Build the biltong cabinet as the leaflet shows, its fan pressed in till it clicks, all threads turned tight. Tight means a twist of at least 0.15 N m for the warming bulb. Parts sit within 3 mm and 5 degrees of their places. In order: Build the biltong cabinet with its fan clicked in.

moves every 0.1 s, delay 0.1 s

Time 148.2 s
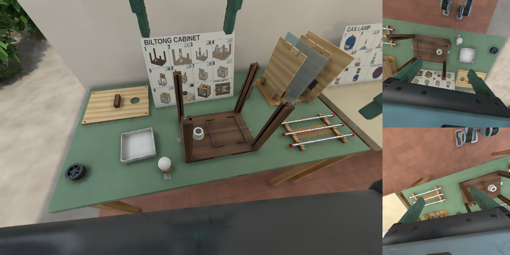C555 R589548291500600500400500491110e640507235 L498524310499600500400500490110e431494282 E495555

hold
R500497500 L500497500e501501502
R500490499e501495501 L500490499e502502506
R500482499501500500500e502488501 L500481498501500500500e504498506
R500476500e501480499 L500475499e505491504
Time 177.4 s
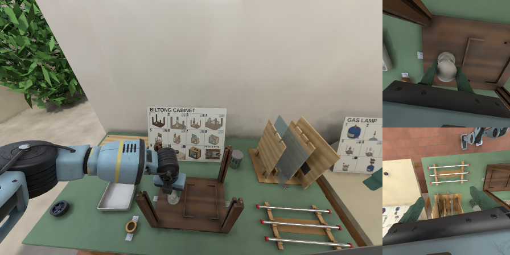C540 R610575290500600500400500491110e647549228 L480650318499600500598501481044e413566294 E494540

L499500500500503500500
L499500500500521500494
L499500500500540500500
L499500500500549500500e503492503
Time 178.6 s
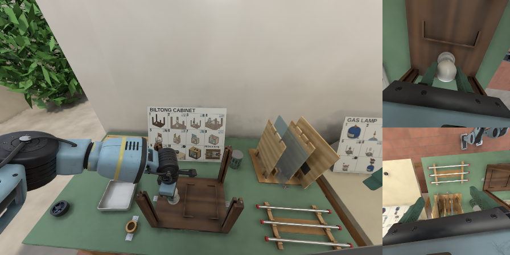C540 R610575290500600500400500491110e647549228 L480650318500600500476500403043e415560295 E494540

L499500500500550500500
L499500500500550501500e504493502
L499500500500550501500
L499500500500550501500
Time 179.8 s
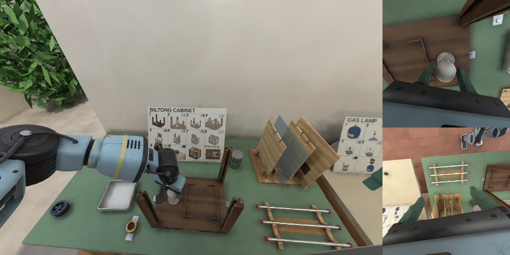C540 R610575290500600500400500491110e647549228 L480651318500600500410500543052e417557296 E494540

L500500500500460500500
L500500500500451500500
L500500500500450500500
L500500500500450500500
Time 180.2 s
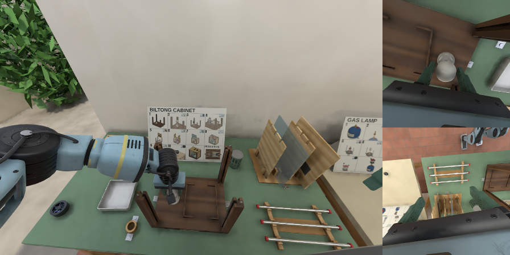C540 R610575290500600500400500491110e647549228 L480650318499600500400499495052e417557296 E494540

L500500500500450500500
L500500500501450500500
L500500500501450500500e498502499
L500500500500450499500
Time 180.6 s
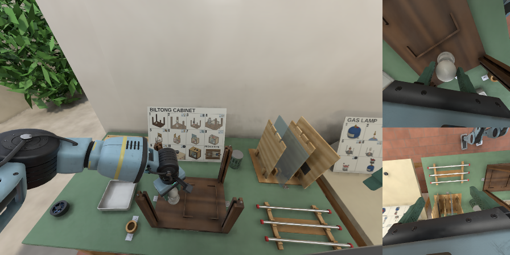C540 R610575290500600500400500491110e647549228 L480651318499600500431499428052e416559296 E494540

L500500500500450499500
L500500500500450500500
L500500500500450500500
L500500500500450500500e499503499
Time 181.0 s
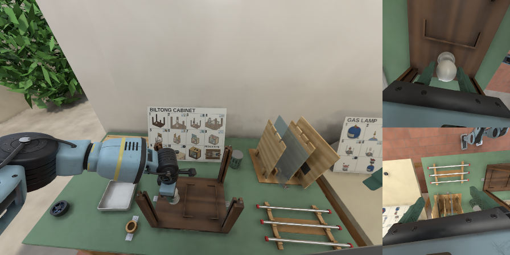C540 R610575290500600500400500491110e647549228 L480650318500600500508500400052e414562295 E494540

L500500500500450500500
L500500500500450500500
L500501500500450500500
L500500500500450500500
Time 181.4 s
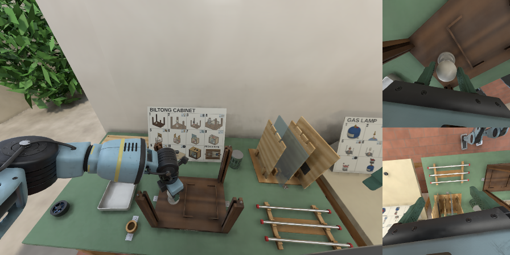C540 R610575290500600500400500491110e647549228 L480651318500600500567500426052e414564294 E494540

L500500500501453500500
L500500500500470501500
L500500500500489500486
hold
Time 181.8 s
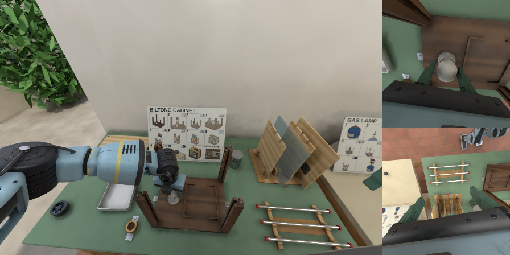C540 R610575290500600500400500491110e647549228 L480651318499600500598501480052e413566294 E494540

L500500500500505500500e501496502
L499500500500522501500e502493503
L499500500500540501500
L499500500500549500494
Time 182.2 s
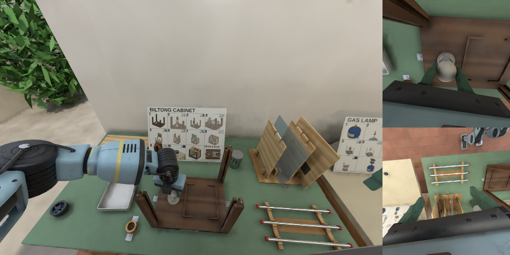C540 R610575289500600500400500491110e647549228 L480650318500600500595500469044e413565294 E494540

L499500500500551500500
L499500500500551501500
L499500500500550501500e504492502
L499500500500550501500
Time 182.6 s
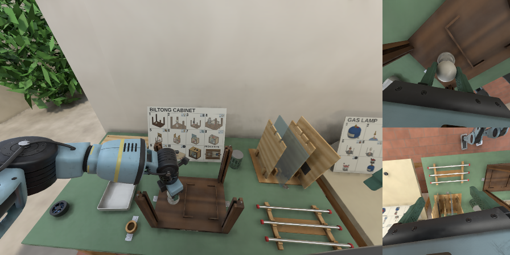C540 R610574289500600500400500491110e647549228 L480650318500600500549500413043e414563294 E494540

L499500500500550500500
L499500500500550500500
L499500500500550500500e503493502
L499500500500550500500
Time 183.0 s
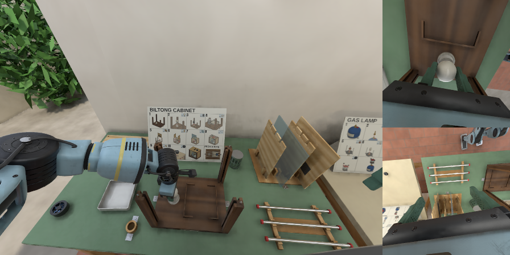C540 R610575290500600500400500491110e647549228 L480651318500600500476500403043e415561295 E494540

L499500500500550501500
L499500500500550501500
L499500500500550500500
L499500500500550500500e503494502
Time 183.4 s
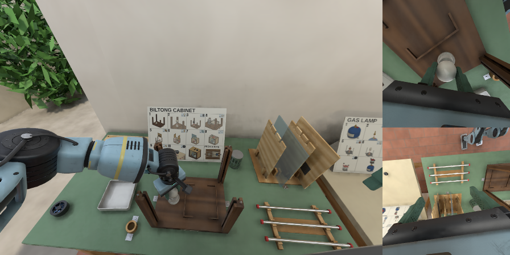C540 R610575290500600500400500491110e647549228 L480651318500600500416500446043e416559296 E494540

L499500500500550500500
L499500500500550500500
L499500500500547501500
L500500500500530501500
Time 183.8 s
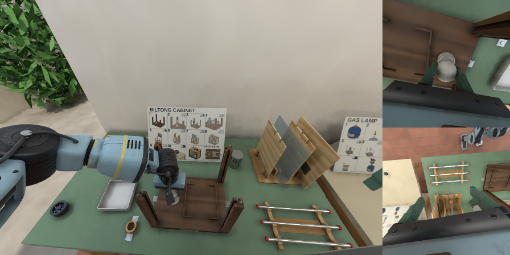C540 R610575289500600500400500491110e647549228 L480651318500600500402500517043e417557296 E494540

L499500500500512500510
L499500500500502500509
L500500500500496500500
L501500500500480501500
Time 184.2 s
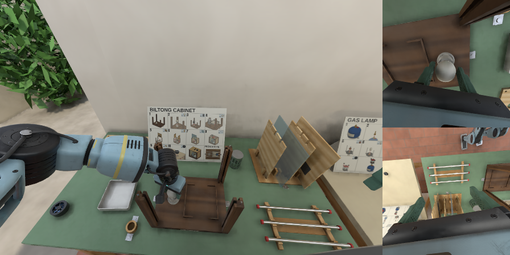C540 R610574289500600500400500491110e647549228 L480651318500600500410500543052e417557296 E494540

L501500500500463501500
L500500500500456500500e500501500
L499500500501458500500
L500500500501472500500
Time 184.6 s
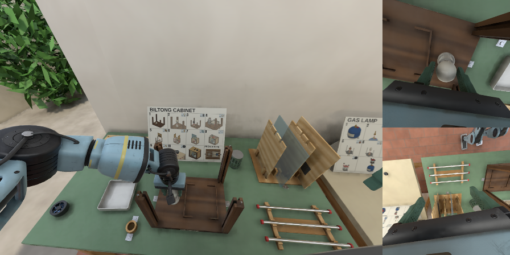C540 R610575289500600500400500491110e647549228 L480651318499600500400499499052e417557296 E494540

L500500500500489500486
hold
L499500500500503500500
L499500500500511500500
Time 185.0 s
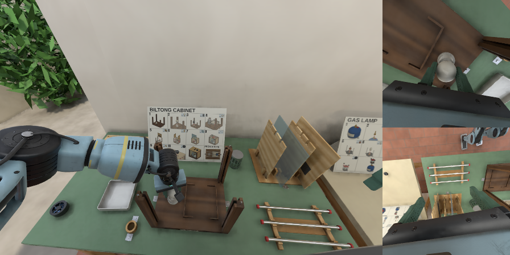C540 R610575289500600500400500491110e647549228 L480651318499600500403499474044e417558296 E494540

L500500500500519500494
L500500500500522500500
L500500500500521500500
L499500500500513500500
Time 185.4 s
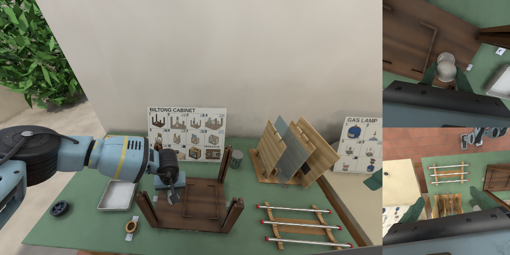C540 R610575289500600500400500491110e647549228 L480651318499600501400499497043e417557296 E494540

hold
hold
L500499500500501500519
hold
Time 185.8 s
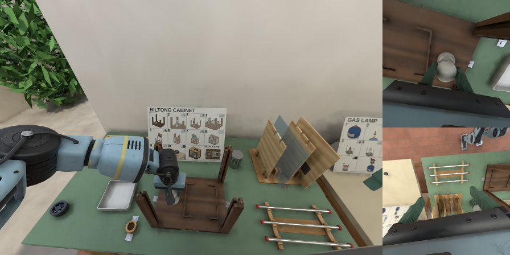C540 R610575289500600500400500491110e647549228 L480651318499600501400499507043e417557296 E494540

hold
hold
L500500500
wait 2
R495502508500500500475 L500491500
